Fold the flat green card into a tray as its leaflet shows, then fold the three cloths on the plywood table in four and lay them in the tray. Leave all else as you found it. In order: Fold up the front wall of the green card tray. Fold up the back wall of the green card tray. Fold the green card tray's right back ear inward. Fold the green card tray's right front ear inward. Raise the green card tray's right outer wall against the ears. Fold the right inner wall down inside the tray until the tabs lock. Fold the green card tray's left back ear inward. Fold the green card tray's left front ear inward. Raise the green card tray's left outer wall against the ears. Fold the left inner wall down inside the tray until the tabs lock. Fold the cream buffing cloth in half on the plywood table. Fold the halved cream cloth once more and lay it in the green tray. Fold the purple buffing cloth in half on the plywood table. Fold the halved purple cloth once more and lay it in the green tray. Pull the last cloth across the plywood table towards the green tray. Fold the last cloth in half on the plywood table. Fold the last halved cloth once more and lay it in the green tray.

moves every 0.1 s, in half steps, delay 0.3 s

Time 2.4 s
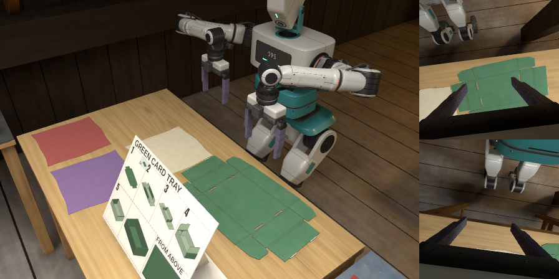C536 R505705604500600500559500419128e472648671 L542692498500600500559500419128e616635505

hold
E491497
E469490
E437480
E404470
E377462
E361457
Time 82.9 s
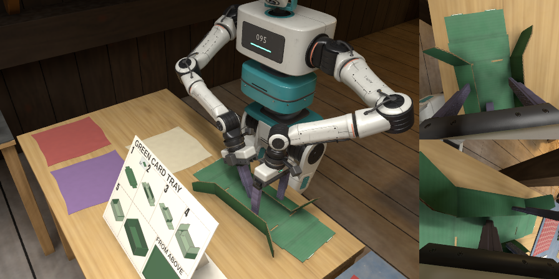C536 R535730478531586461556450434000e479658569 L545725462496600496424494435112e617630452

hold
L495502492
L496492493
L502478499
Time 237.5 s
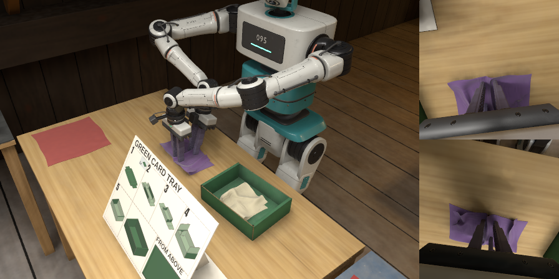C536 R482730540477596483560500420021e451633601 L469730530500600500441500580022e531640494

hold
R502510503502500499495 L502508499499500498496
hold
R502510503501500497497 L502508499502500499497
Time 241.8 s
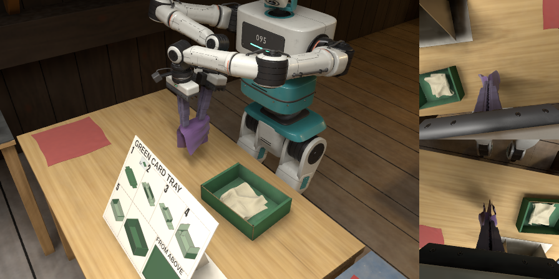C536 R490684530478596483559500419003e455608596 L477685521501600500440500580002e540613480

L502500499
hold
hold
hold
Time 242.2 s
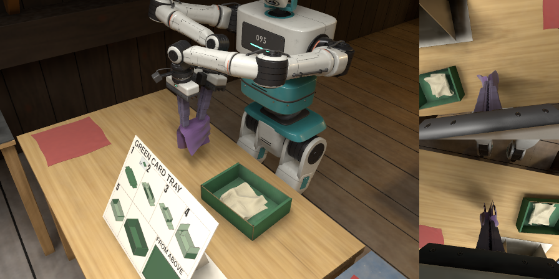C536 R490684530478596483559500419003e455608596 L477685521501600500440500580002e540613480

hold
hold
hold
hold
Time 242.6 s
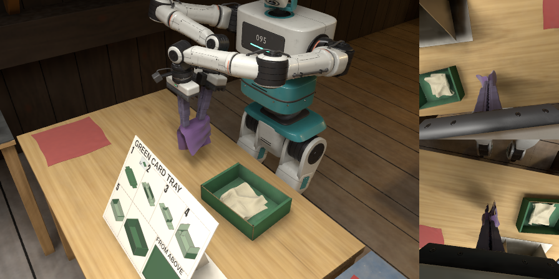C536 R490684530478596483559500419003e455608596 L477685521501600500440500580002e540613480

hold
hold
hold
hold
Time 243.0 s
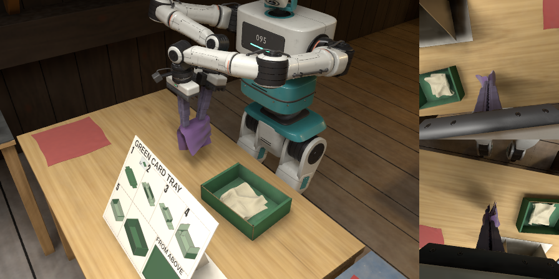C536 R490684530478596483559500419003e455608596 L477685521501600500440500580002e540613480

hold
hold
hold
hold
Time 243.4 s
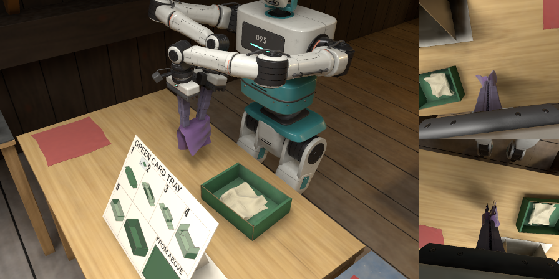C536 R490684530478596483559500419003e455608596 L477685521501600500440500580002e540613480

hold
hold
hold
hold
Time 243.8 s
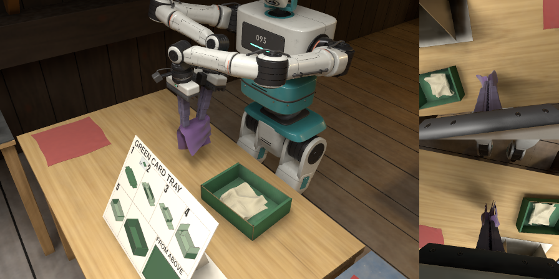C536 R490684530478596483559500419003e455608596 L477685521501600500440500580002e540613480

hold
hold
hold
hold
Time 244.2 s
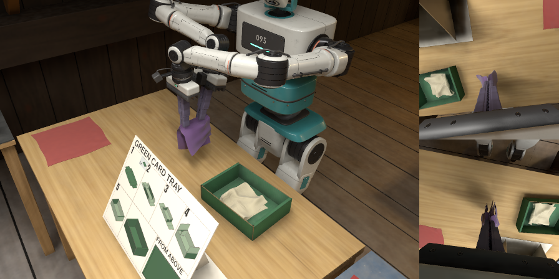C536 R490684530478596483559500419003e455608596 L477685521501600500440500580002e540613480

hold
hold
hold
hold
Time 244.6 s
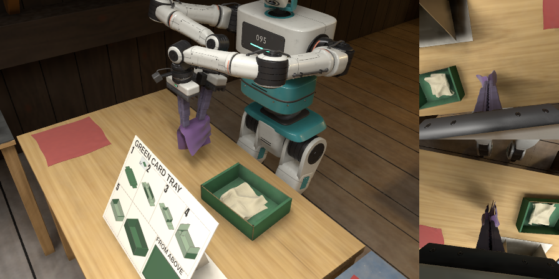C536 R490684530478596483559500419003e455608596 L477685521501600500440500580002e540613480

hold
hold
hold
hold
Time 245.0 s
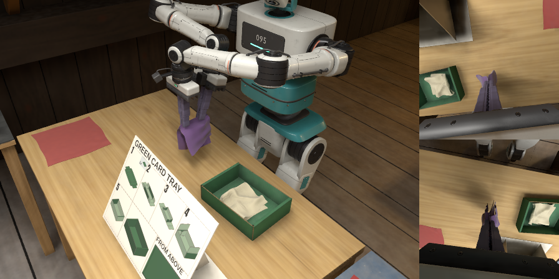C536 R490684530478596483559500419003e455608596 L477685521501600500440500580002e540613480

hold
hold
hold
hold
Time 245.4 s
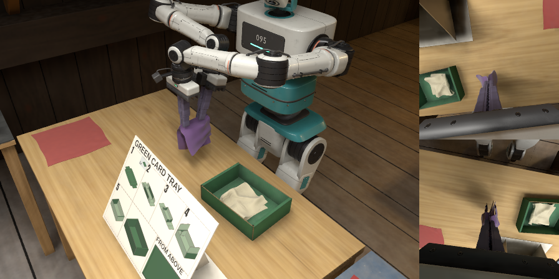C536 R490684530478596483559500419003e455608596 L477685521501600500440500580002e540613480

hold
R509498485499498498500 L509498485496500498500
R520496471495498496500 L520496468493498497500
R530494455491496494500 L531494452491496494500
R539492442489494490500 L540492439489496490500
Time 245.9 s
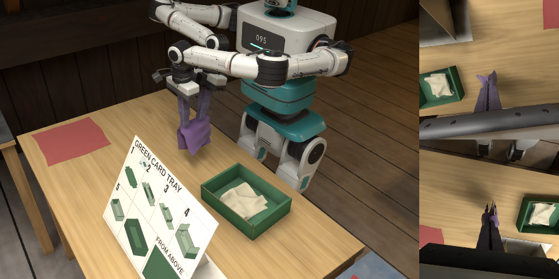C536 R491684529478596483560499420003e455608596 L478685520502600499441502580002e540613479

R542490436488494489500e515502467 L545490433488494489500
R542490436486496490500 L545490433488494489500
R543490437486496490500 L545492433486496490500
R543492437486494490500 L546492435486496490500
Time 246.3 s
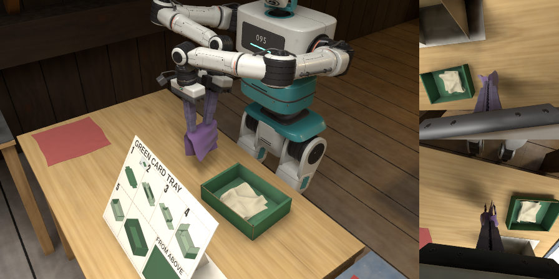C536 R499683518485596476562490422003e458609589 L486683507508599492438511578002e545610474

R546494438484496489500 L546494435485496488500
R549500438483498487500 L549500436484498486500
R550504437481498486500 L552504436483498485500
R552506436480498484500 L553506438480500484500
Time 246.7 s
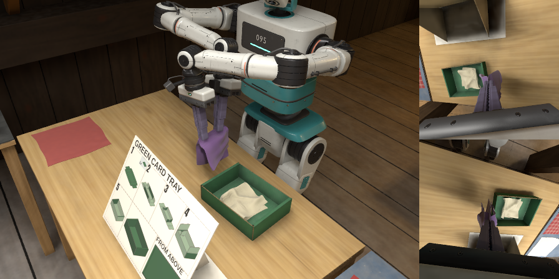C536 R510681502495593464563475426003e462612582 L498681491517597481437526573002e552608469

R553506438480500484500 L553506438480500484500
R553504438480500484500 L551506439483500485500e517482494
R553506438483500485500 L551506439483500485500e516472499
R552510441483500485500 L552508441483500485500e516484495
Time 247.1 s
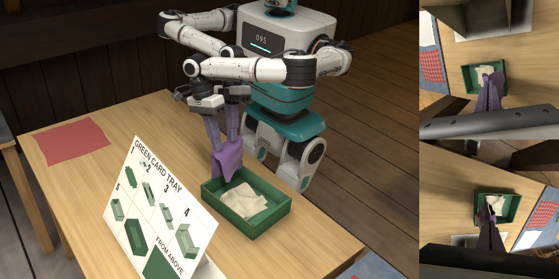C536 R520682490504588453560460430003e465618575 L508683479527591470440540569002e556607466

R551516442484500486500 L551514442484500486500e519500488
R549522443486500490500 L549522443486500490500e521508484
R547524444486500490500 L548524441486500490500
R547524444486500490500 L547524444488500489500
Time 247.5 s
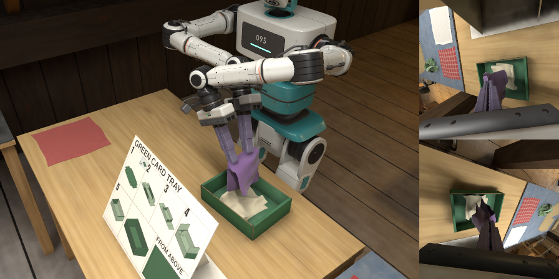C536 R531685477513581443555446436003e470625569 L520685466536584459446555564002e560604465

R543532449487500491500 L543530449489500490500
R537538458490500492500 L537538458491500494500
R525540472494500494500 L525540472494500494500
R512534485496500498500 L512534485496500498500
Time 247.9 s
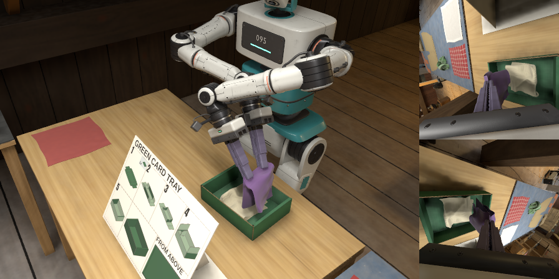C536 R542691464519574436550437441003e478633562 L530691454543577452450564558002e564607461

R504520495 L503520493
hold
hold
hold
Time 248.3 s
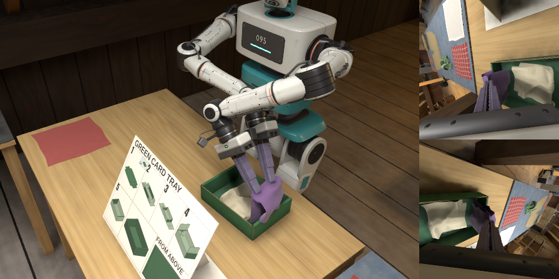C536 R545697460521572433549433443003e481639560 L534698449545574450452567556002e565611460

hold
hold
hold
L498498501
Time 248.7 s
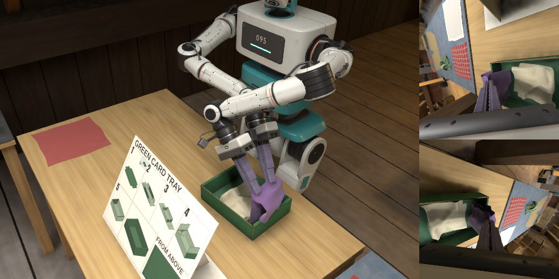C536 R545698460521572434549433443003e481639560 L534698449544574450451567556002e565611460

hold
hold
hold
hold
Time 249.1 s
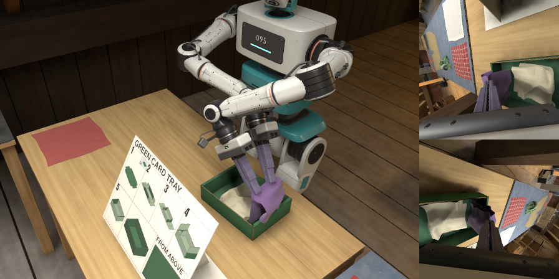C536 R545697460521572434549433443003e481639560 L533697449544574450451567556002e565611460

hold
hold
hold
hold
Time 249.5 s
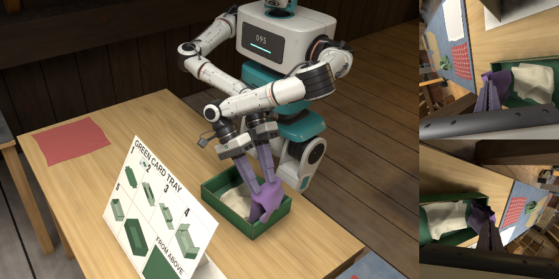C536 R545697460521572434549433443003e481639560 L533697449544574450451567556002e565611460

hold
hold
hold
hold
R500502500 L500502500
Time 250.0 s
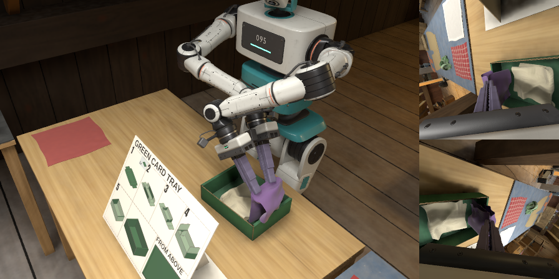C536 R545697460521572434549434443003e481639560 L533697449544574450451567556002e565611460

R498510501 L498510501
R496518505 L498518504
R489526512501500502500 L490526511501500502500
R484530520504500502500 L484530520505500504500
R478532526508500505500 L478530526506500506500
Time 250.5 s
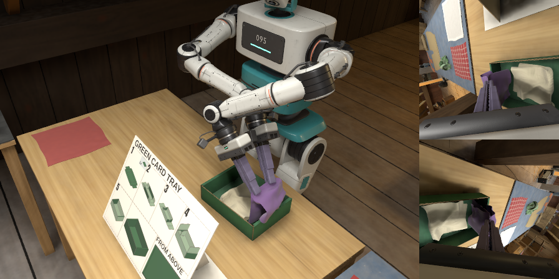C536 R545700461521572434549434443003e481640561 L533700450544574450451567556002e564612460

R475530528509500506500 L476530529509502506500
R474528530510500508500 L474530530511502510500
R474530530512500511500 L473530529512500511500
R475530528512500511500 L475530528512500511500
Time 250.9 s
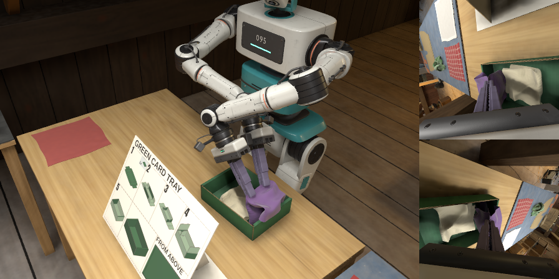C536 R541706466518575437551438440003e478642563 L529706455542578453450563559002e560616461

R476530529514500510500 L475530528511500510500
R476532529514500510500 L475532528512500511500
R477532527512500511500 L477534527512500511500
R478534526512500511500 L478534526514500510500e500510500
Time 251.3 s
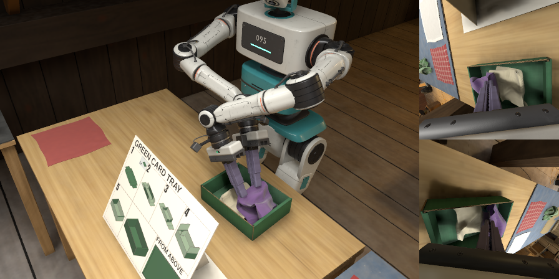C536 R535713472512582444555447435003e477640564 L523713461535585460445553564002e559619461

R478534526514500510500e504494495 L478532526514500510500e499510498
R482528521511500507500 L482526521511500510500
R488520515509500506500 L488520515508500509500
R495512508 L494512506
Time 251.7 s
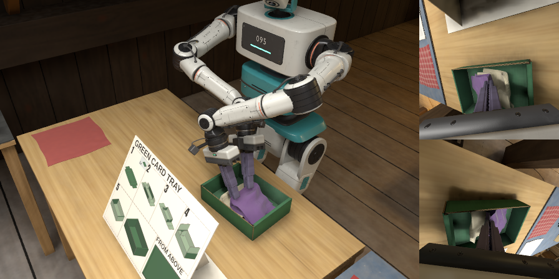C536 R530720478505587452559458431003e477640563 L518720467529590468441543569002e559622461

R498502501501500502500 L498504501
hold
R500500500
R500500500500500500525 L500500500500500500526
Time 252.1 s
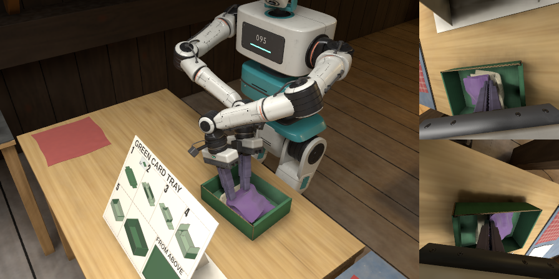C536 R528723480502589455560463429003e478640563 L517723469525593472440538570002e560624461

L500498500
R499496503 L498496501
L499496503
hold
hold
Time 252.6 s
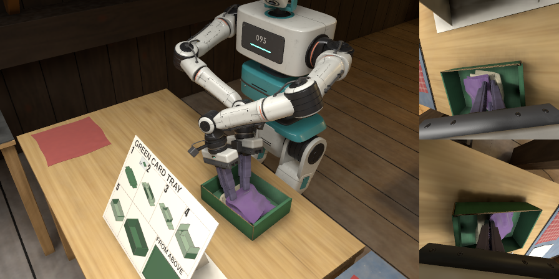C536 R528722480503589455560463429004e478639563 L516723469525593472440538570028e560624461

hold
hold
R498492501 L498492501
R496484505 L495484503
R493474507 L493474507
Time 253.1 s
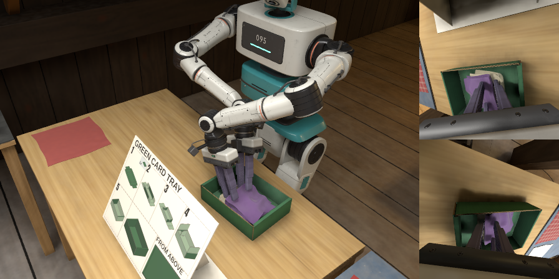C536 R528722480502589455560463429028e478639563 L516722469525593472440538570028e560624461

R489466509 L490466511
R487454513 L488454515
R485446517 L487446517
R485444517 L486446519
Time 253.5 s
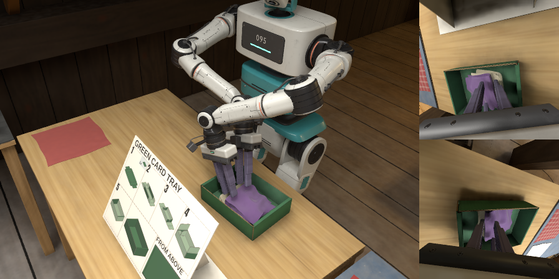C536 R527717482502589455560463429028e475636564 L515717471525593472439538570028e559621461

R488452515 L486452516
R494472509 L491472508
L497490502
hold
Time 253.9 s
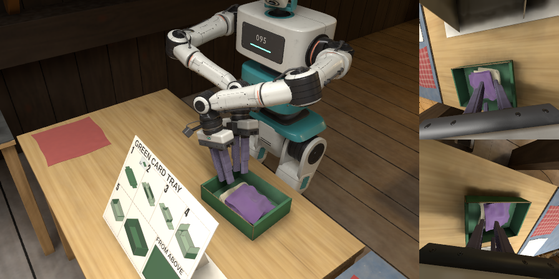C536 R524705485503589455560463430028e471629568 L512706475525593472440538570028e558616463

R499500498
R498500504500500500512
R488498519501500502500
R476498541505502504500
R459498566510504508500
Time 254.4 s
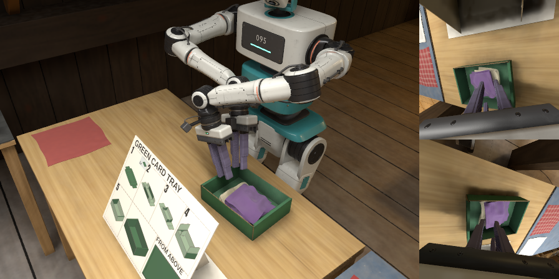C536 R523704486502589455560463429028e470628569 L511704475525593472440538570028e558615463

R447496585513504509500
R443496593514502510500
R441496594514502510500
R435498588511504510500
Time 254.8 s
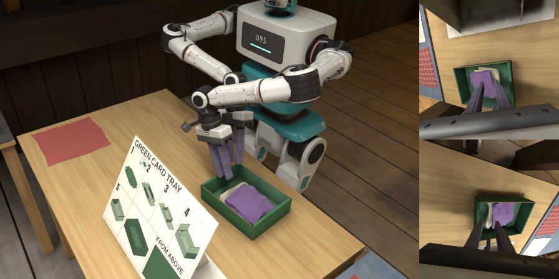C536 R517704497498591459561469427040e464624576 L512704475525593472440538570028e558615463

R428500581510504508500
R420502572510504508500
R415502568509504506500
R414502566507504507500
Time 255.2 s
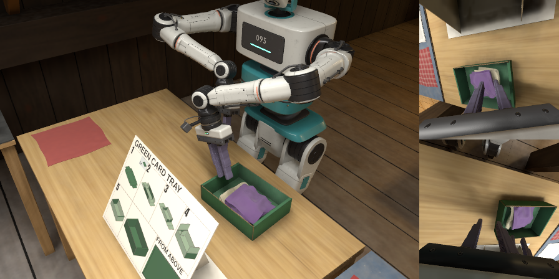C536 R503703516491594466561479423040e455620591 L512704475525593472440538570028e558615463

R414502566507502507500e483486582
R413502565507502507500e486486587
R415502563506504506500e492492588
R414504562506504506500e497496585
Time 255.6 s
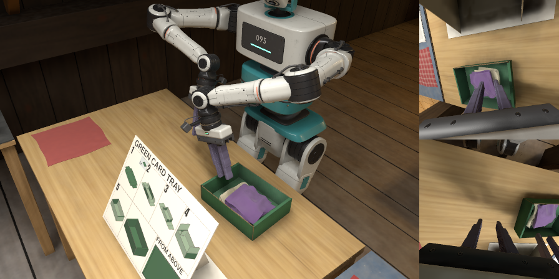C536 R485703531485595472560486421040e450617609 L512704475525593472440538570028e558615463

R410504559505504508500e501498577
R407506554505502508500
R404510547504502507500
R401514534502502506500
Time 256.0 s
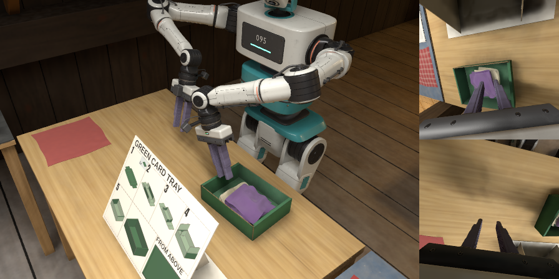C536 R466704545481595476558491419040e449616628 L512704475525593472440538570028e558615463

R398516526502502506500
R399518524502502506500
R399518524502502506500
R397518525500502507500
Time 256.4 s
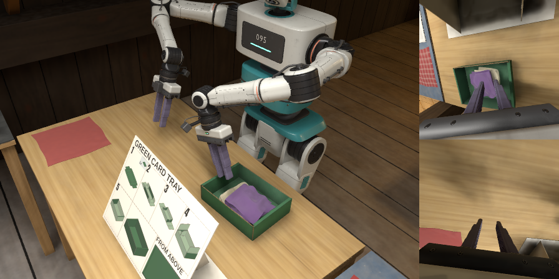C536 R441707555475594478558496418040e451619640 L512704475525593472440538570028e558615463

R398518522e502504506
R399520519499502506500
R399524512500502507500
R406538498
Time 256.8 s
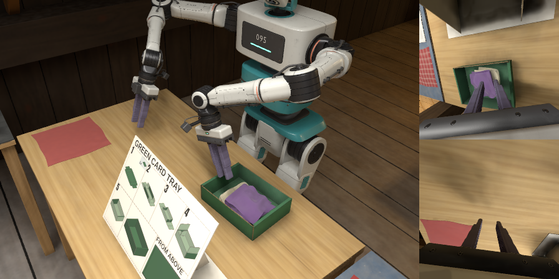C536 R422710559472594479557498418040e451621643 L512704475525593472440538570028e558615463

R414546484
R432542479
R452530483
R476514492
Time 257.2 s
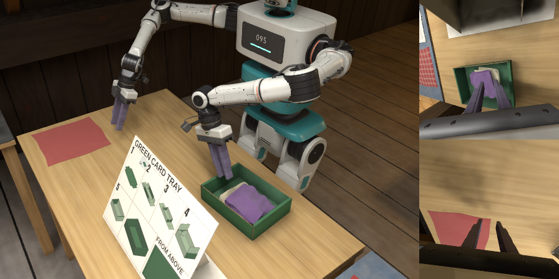C536 R400717561469593479556500417040e449625636 L512704475525593472440538570028e558615463

hold
R501500497
hold
hold
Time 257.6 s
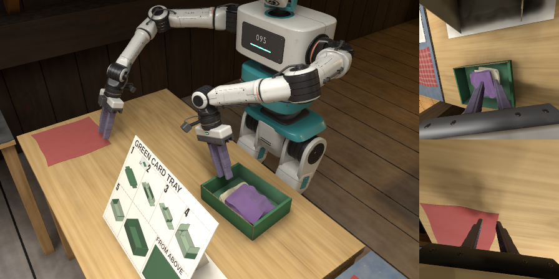C536 R391723558469593479556500417040e449629630 L511704475525593472440538570028e558615463

R499508498
R497516499
R494522499
R493524497
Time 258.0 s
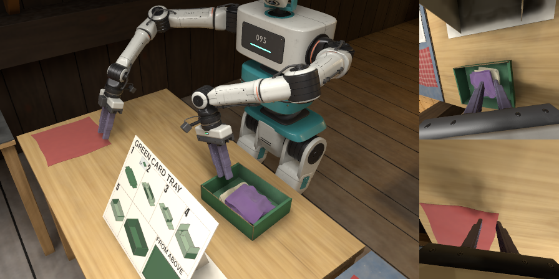C536 R391724558469593479556500417040e448629630 L512704475525593472440538570028e558615463

R496522498
R498518497
R499514498
R500510500
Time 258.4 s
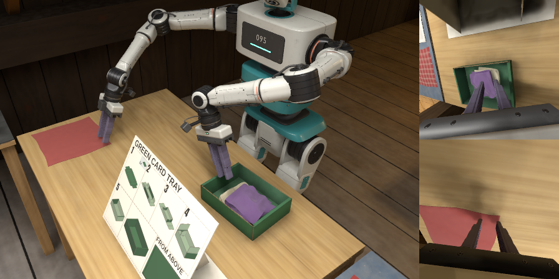C536 R390728557469593479556500417040e448632627 L512704475525593472440538570028e558615463

R501508502
hold
hold
R499508503502500499495
